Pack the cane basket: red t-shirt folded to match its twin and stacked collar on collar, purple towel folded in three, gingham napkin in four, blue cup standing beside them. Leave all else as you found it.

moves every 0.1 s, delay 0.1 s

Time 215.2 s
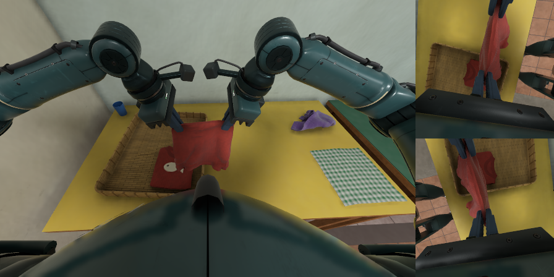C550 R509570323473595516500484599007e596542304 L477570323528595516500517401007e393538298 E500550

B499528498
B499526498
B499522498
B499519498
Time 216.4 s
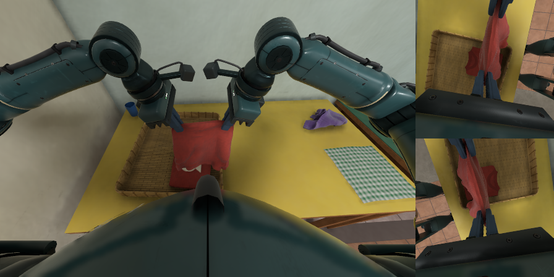C550 R509570323473595516500484599007e594542304 L477570323528595516500517401007e391538298 E500550

hold
R500500500
L500500500
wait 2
R495501508 L495501508
R488502517 L489502518
R484502523500501500500 L485502525500501500500
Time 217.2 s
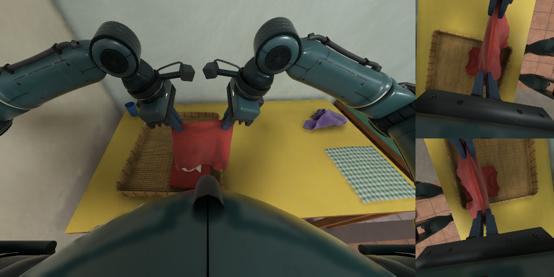C550 R507570325473595516500484599007e591543306 L475570326528595516500517401007e390539297 E500550

R484502524 L484502526
R484502524501501501500 L485502525501501500500
R484502524 L485502524
R484502524501501500500 L485503525
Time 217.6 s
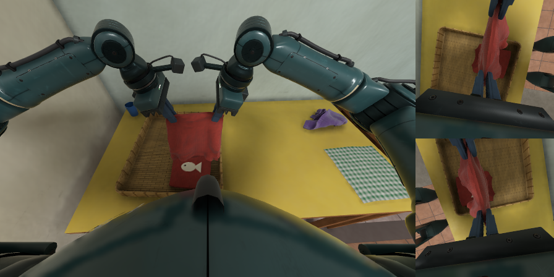C550 R500571336473595516501484599007e583543309 L468571336528595516499517401007e388540296 E500550

R485502524501501500500 L486503525501501500500
R490507523 L491507523
R496513522501501500500 L497513522
R500517521502500500500 L501517522501500500500
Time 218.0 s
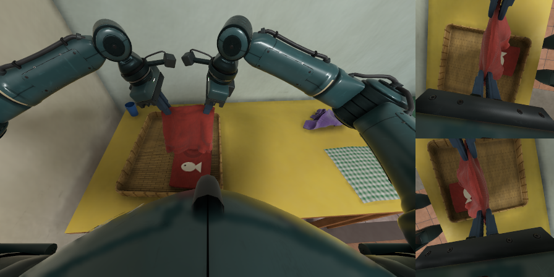C550 R495574346473595517502483599007e577543312 L464574346528595516498517402007e390542296 E500550

R501518521 L501517522502500500500
R501517522502500501500 L501517522
R501517522 L501517521502500500500
R501517522502501500500 L502517521
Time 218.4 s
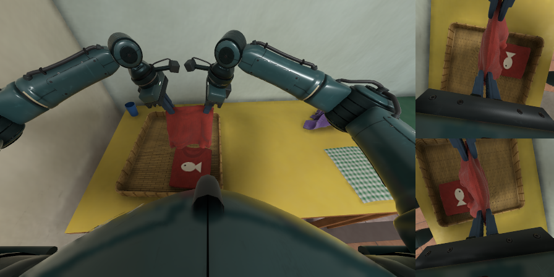C550 R495581355473594519502481598007e576547312 L464581356528594517498519402007e393545299 E500550

R500517521 L501517521e509503506
R500511514 L500511515501500500500
R500504506501500500500 L500504506
hold
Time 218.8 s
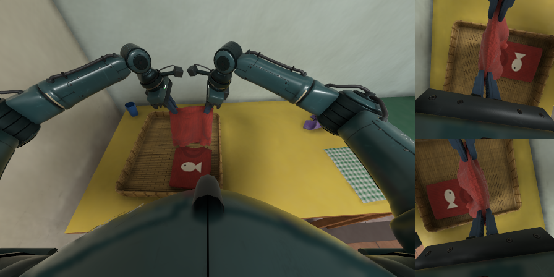C550 R496587362473594520502480598007e573548312 L464587362528594518497520402007e396546300 E500550

L500499499501500500500
hold
hold
hold
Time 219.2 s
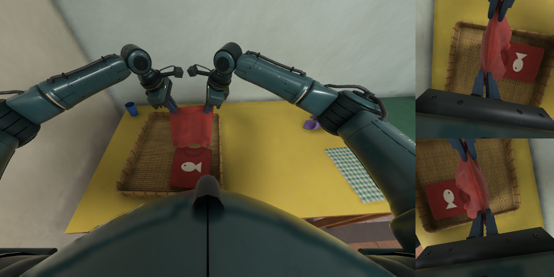C550 R496587362473594521502479598007e573549312 L464587363528594519497521402007e396546300 E500550

hold
L500500500
hold
R500501498 L500501498
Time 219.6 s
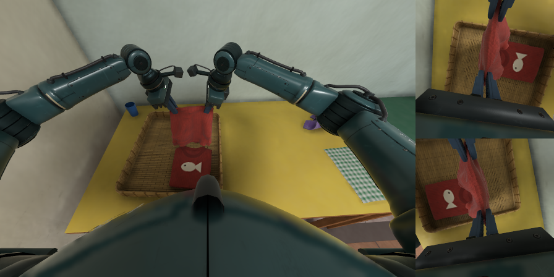C550 R496587362473594521502479598007e573549312 L464587363528594519498521402007e396546300 E500550

R500504493501500500500 L500504493501500500500
R500506488 L500506488502500500500
R500507486502500500500 L500507486502500500500
R500508486 L500507486502500500500
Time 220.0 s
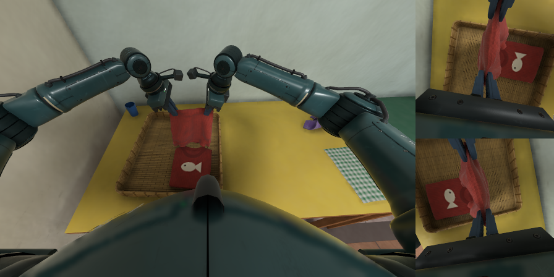C550 R495589358473594522502478598007e576550311 L464589359528594521498523403007e393547298 E500550

R500508486502500500500 L499507486
R499508486e508502497 L499508486502500500500
R500509486502500500500 L500509486503500500500
R500509486503500500500 L500509486503500500500
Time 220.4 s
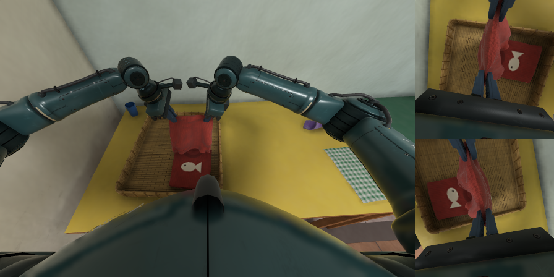C550 R495592352473593524502475597007e579552309 L464592353528593524498525403007e389549295 E500550

R500510486504500500500 L500509486503500499500
R500510486504500500500 L500510485503500499500
R499510486503500500500 L499510485503500500500
R499510486503500500500 L500510486503500500500
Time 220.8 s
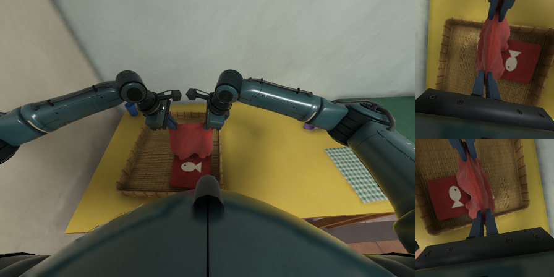C550 R495596346473592529502470595007e582555308 L464596347528592528498530405007e385551290 E500550

R500510487504500500500 L499510486504500500500
R500510486504500500500 L500510486504500500500
R500512485503500500500 L500511486504500500500
R499513486503500500500 L500513486503500499500
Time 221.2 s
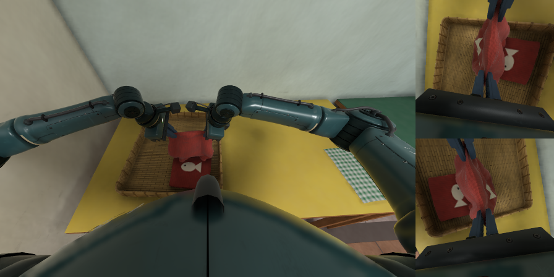C550 R495600341473590533502466594007e583557306 L463600342528590533498534406007e383553287 E500550

R500514487504500500500 L499514486503500499500
R500514487504500500500 L499513486504500500500
R500514486504501500500 L500513486504500500500
R500514486504501500500 L500514486504500500500
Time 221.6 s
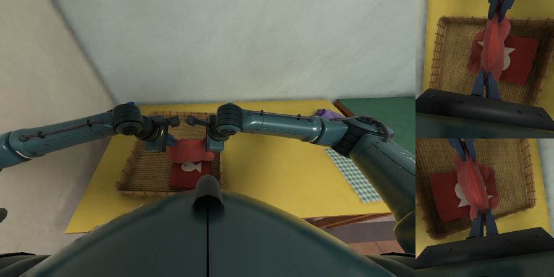C550 R495607334473588539502460592007e584562304 L463607335528588538498540408007e380556282 E500550

R500514486504500500500 L500513486504500500500
R500514486504500500500 L500513486504500500500
R499514486504500500500 L500513486504500500500
R499513487504500499500 L500513486503500499500
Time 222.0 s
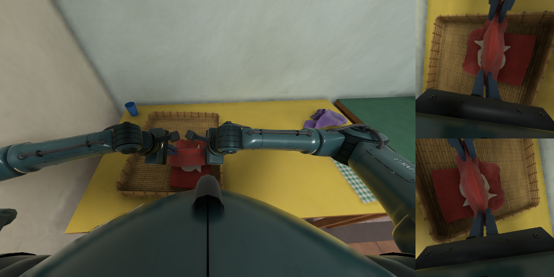C550 R495613328473586544503455589007e585567302 L463613329528586543498545411007e378560278 E500550

R499514487503500499500 L500513487503500499500e496504492
R500514488503500500500 L499514488504500500500
R500514488504500500500 L500513489504500500500
R500513489504500500500 L500513489503500500500
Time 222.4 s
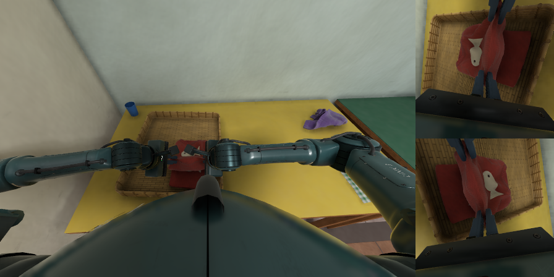C550 R495618323474584548502451587007e584570300 L463618324528584547498550413007e377561275 E500550

R500514489503500500500 L499513489503500500500
R500514489503500500500 L500514488504500500500
R499514488504500500500e498508495 L500514488504500499500
R499513488504500500500 L500513489504500499500
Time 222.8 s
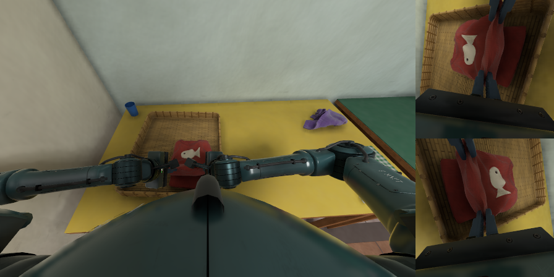C550 R495624319474581552502447585007e584575297 L463624319528581551498554416007e377565271 E500550

R500514490504500500500 L499514490504500500500
R500515491505500500500 L500515491504500500500
R500516491505500500500 L500515491504500500500
R500513493504500500500 L500513492504500500500
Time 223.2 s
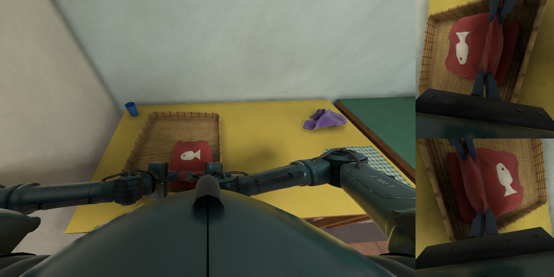C550 R494631314473577558502441580007e583581294 L463631315529577556498559420007e377570266 E500550

R500507496 L500508495
hold
hold
hold
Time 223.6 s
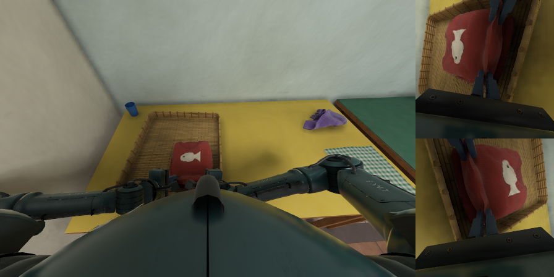C550 R494633312473576560502439579007e582582293 L463634313529576559498562421007e377571265 E500550

hold
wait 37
R499498498 L499497498
R499496495501500499500 L499495496
R498495494 L498495494
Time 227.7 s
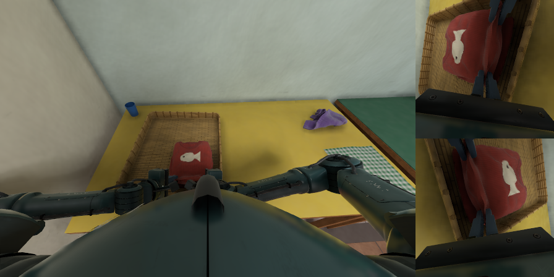C550 R494633311474576560502438579007e582582293 L463633312529576558498562421007e376571264 E500550

R499496494 L498496494
R499499494 L499499494
R500503494 L500502494
R500504495 L500504494
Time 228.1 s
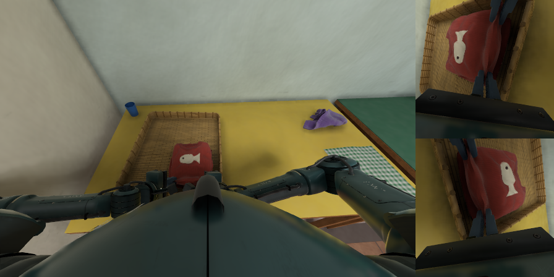C550 R494632309474576560502438578007e581583292 L462632309529576558498562421007e376570263 E500550

R500504496 L500504495
R499503497 L500503497
hold
hold
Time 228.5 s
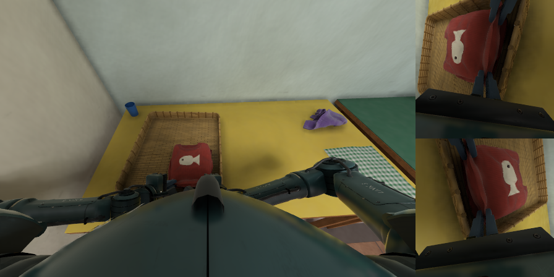C550 R494633307474576560502438578007e581584292 L462633308529576558498562421007e376571262 E500550

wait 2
R500499501500500500504 L500499501500499500505
R500499502500500500507 L500499502500499500507
R501499502 L500499502
R501499502500500500507 L500499502500500500507
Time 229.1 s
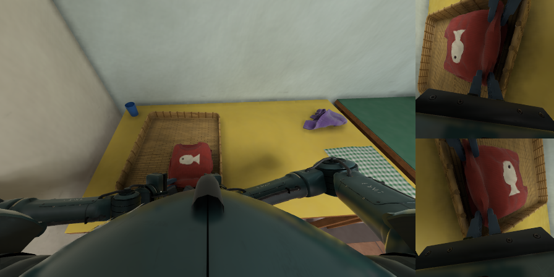C550 R494633308474576560502438579014e581584292 L462633308528576559499562421014e376571263 E500550

R500498502 L500498502
R500497501 L500497501
R501493497 L498493497
R503488493 L496488493
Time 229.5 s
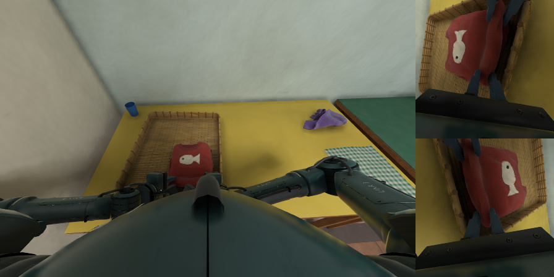C550 R494631308474576560502438579021e581584292 L462631308528576559499561421021e375570262 E500550

R504485491 L495485492
R505484492499500500504e502494504 L495484493499500500504
R506482499493500500500 L493482499494498500500
R507479506487500501506 L490480505488495501506
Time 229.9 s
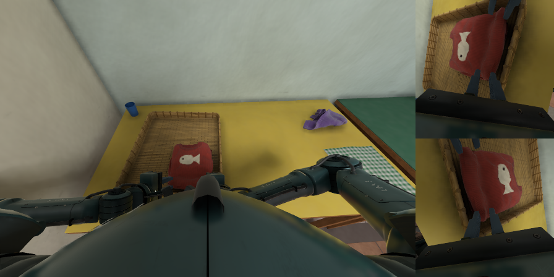C550 R496624305474578557502441581021e583581294 L460624306528578556500559419025e373566261 E500550

R508477509485501501500 L489478508485494502500
R508477509485502501508 L490478508485493502500
R507482509488504500500 L493483509488490501500
R508487511491507499500 L497488511490486500504
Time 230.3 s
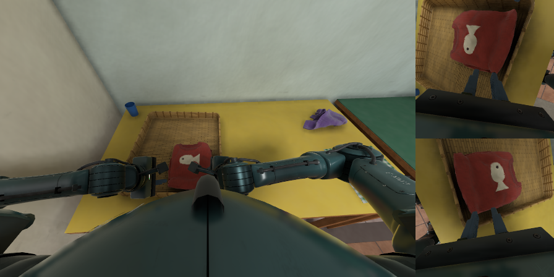C550 R499616309474587542504458590029e587574296 L456616309522587544507543410027e372560266 E500550

R508491512493508499500 L499491512492483499500e510501520
R508491512493509499503 L500491511493483499500
R508491512493509498500 L499492511493484499500
R508490512493509498500 L499491512493483499503
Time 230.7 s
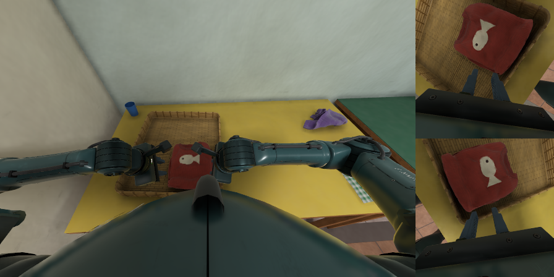C550 R503611314481592534516469594032e588570299 L455611315513592536532531411031e376560275 E500550

R508491512493509498500 L499491512493483499500
R508491511493509498504 L500491511493484499500
R507490511494508498500 L499492511493484499500
R507490511494508498500 L499491512493483499503
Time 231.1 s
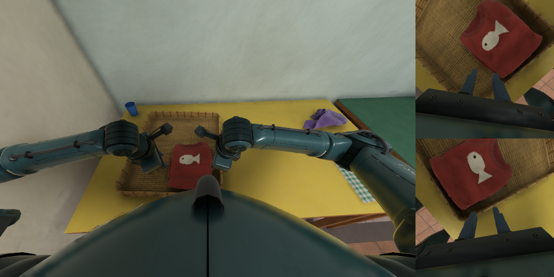C550 R506607319488596526528478594036e587567301 L455607319506595529554521419034e381560281 E500550

R508491512493509499500 L499491511492483500500
R508491512493509499503 L500491511492484500500
R508490512493509498500 L500491511493483499500
R507490511493509498500 L500491511493483499504
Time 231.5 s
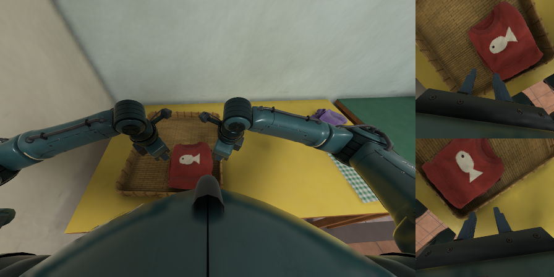C550 R509603324493598517539487591039e586564302 L455603324501598519573512433037e385560287 E500550

R507490511494508498500 L500490511493484499500
R508491511494508499503e497489505 L500490511493484499500
R508490511493509499500e500484506 L500490511493483499500
R507490512493509498500e500481507 L500491511493483499503
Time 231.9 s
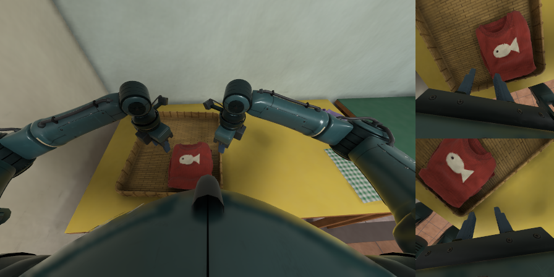C550 R512599328496599510549494587042e585562304 L455599328500599510586505450041e389560291 E500550

R507490512493509498500e499484506 L500491511493484499500
R507491510494508499500e499486505 L500491510494485499500e507490510
R504494506496505499500e500491503 L501494506496490500500e503491507
R502498502499502499503
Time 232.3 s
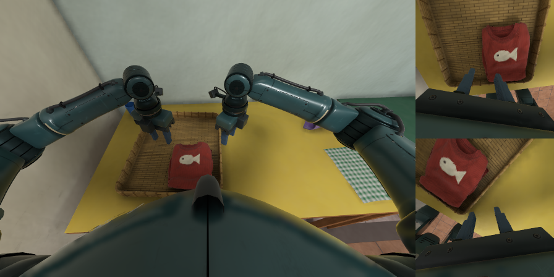C550 R515595333499600500560501580042e585554307 L455595332500600500596500471044e393556295 E500550

R500499500500500500500
hold
hold
hold
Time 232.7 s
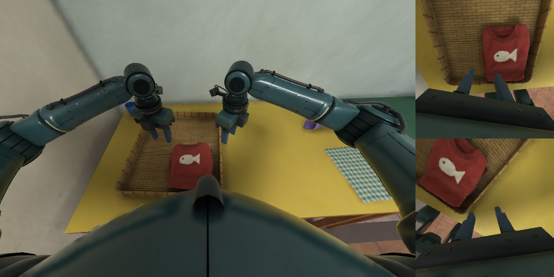C550 R515595333499600500560501580045e585554307 L455595332500600500596500472044e393556296 E500550

B500499500
B500497500
B500494500
B501490501
B501487501
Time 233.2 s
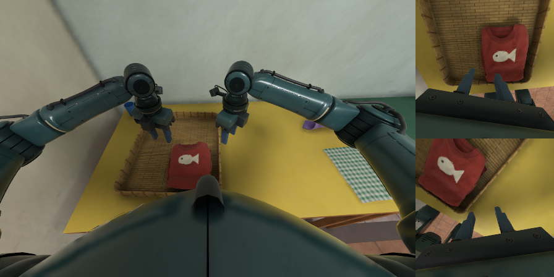C550 R516595333499600500560501580045e584554307 L455595332500600500596500472044e392556296 E500550

B501484501
B501481501
B501478502
B501475502
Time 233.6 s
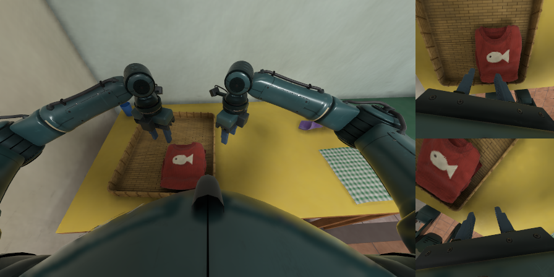C550 R515595333499600500560501580045e584554307 L455595332500600500596500472044e392556296 E500550

B501473502
B501470502
B501468502
B502466503
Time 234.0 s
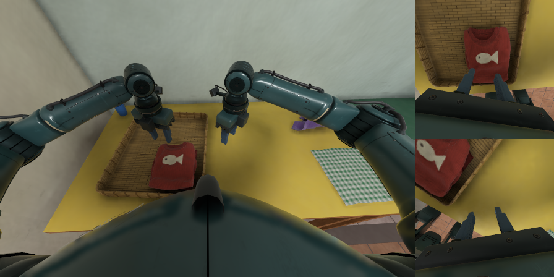C550 R515595333499600500560501580045e583554307 L455595332500600500596500472044e391556296 E500550

B502465503
B502464503
B502462502
B502461503
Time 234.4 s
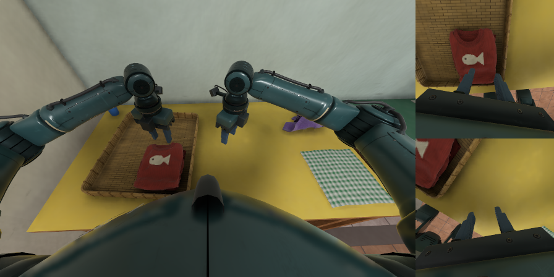C550 R515595333499600500560501580045e585554307 L455595332500600500596500472044e393556296 E500550

B502461503
B501461503
B501460503
B502460503
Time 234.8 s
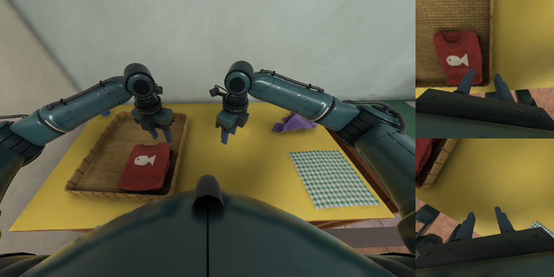C550 R515595333499600500560501580045e583554307 L455595332500600500596500472044e391556296 E500550

B502461502
B502462502
B502462503
B502464503
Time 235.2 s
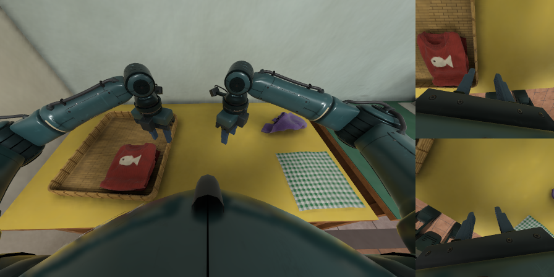C550 R515595333499600500560501580045e583554307 L455595332500600500596500472044e391556296 E500550

B502466503
B501468502
B501470502
B501472502
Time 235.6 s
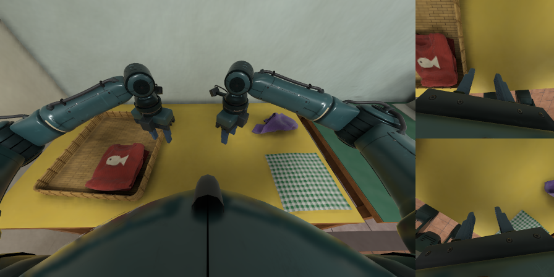C550 R515595333499600500560501580045e585554307 L455595332500600500596500472044e393556296 E500550

B502474502
B501476502
B501480501
B501483501
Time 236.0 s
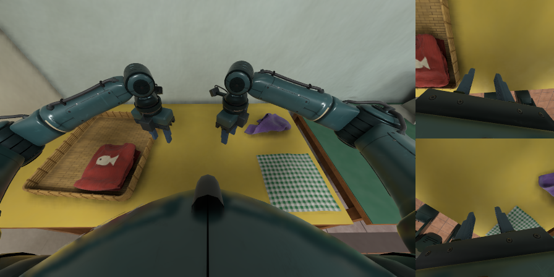C550 R515595333499600500560501580045e583554307 L455595332499600500596500472044e392556295 E500550

B501486501
B500489501
B500492501
B500496500
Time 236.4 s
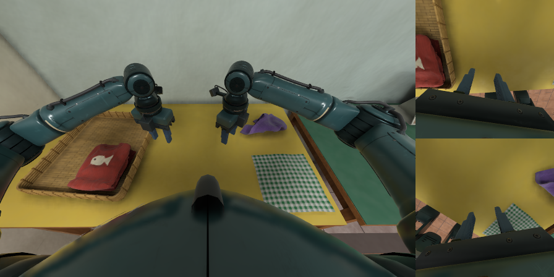C550 R515595333499600500560501580045e585554307 L455595332499600500596500472044e393556296 E500550

hold
hold
hold
hold
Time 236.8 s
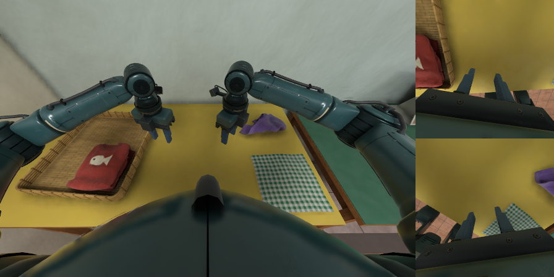C550 R515595333499600500560501580045e585554307 L455595332500600500596500472044e393556296 E500550

R511503513503506501500 L500498498500502500500
R521505527505513503500 L499497496500503500500e497493500
R527506533506516504500 L499496496500504500500
R527506533507515503503 L500496496500504500500
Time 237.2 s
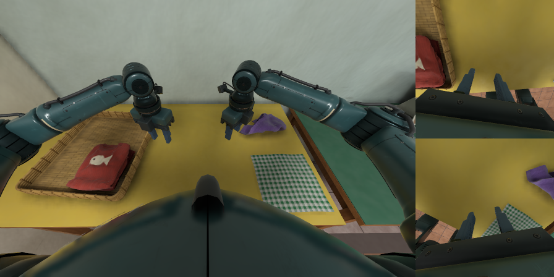C550 R523596342496600506571499570045e590554304 L455594331500600500595500468044e392554295 E500550

R526507533507515503500 L500495496500504500500
R526507533507515503503 L499495496500504500500
R527506532507515503500 L499496496500504500500
R527506532507515503500 L499496496500503500500e496492499
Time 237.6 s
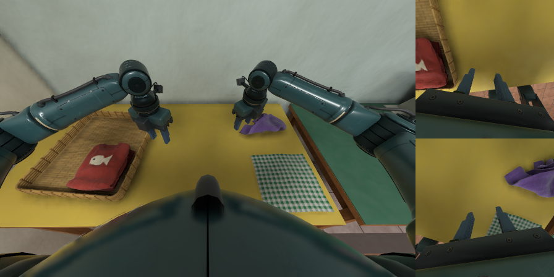C550 R534599356495598517585496552049e595555301 L455592330500600500593500462044e391553295 E500550

R527506532507516503500 L499496495500503500500
R527506533507516503503 L499496496500504500500
R527506533506515503500 L499496496500504500500
R527506532506515503500 L499495496500504500500
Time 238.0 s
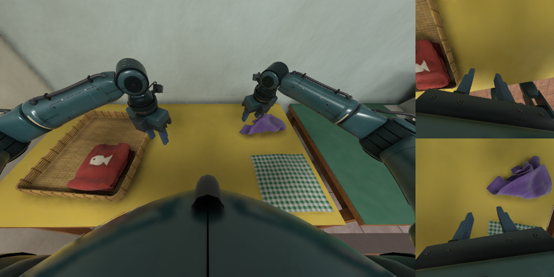C550 R546602370495596527595496531052e597557299 L454590328500600500591500457044e390551295 E500550

R527505532507515503500 L500495495500504500500
R527505532507515503503e500499500 L500496495500504500500
R527506532507515503500 L499496496499504500500
R525505531507515503500 L498496497499503500500e497493499
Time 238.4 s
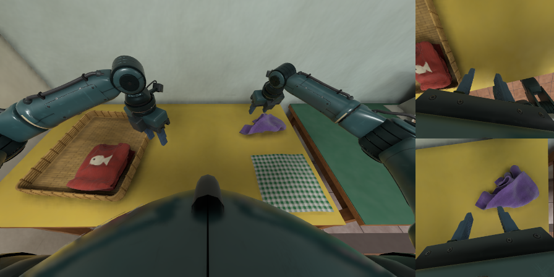C550 R557604384498593537600498509055e597557299 L454588326500600500588500452044e389550294 E500550

R515504519504509502500 L499498498500502500500e497493499
R505501506
hold
hold
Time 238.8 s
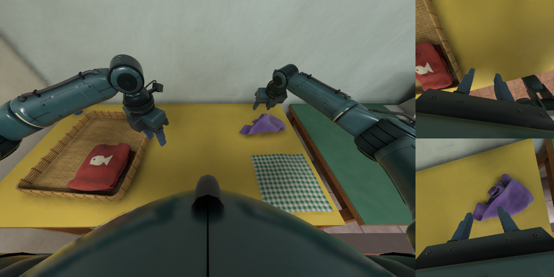C550 R561606389500592540600500501055e596557300 L454588325500600500587500450044e388549294 E500550

R489514497499497500494
R478528493498493500489
R473535491497491499500 L500500500
R474534491497492499495
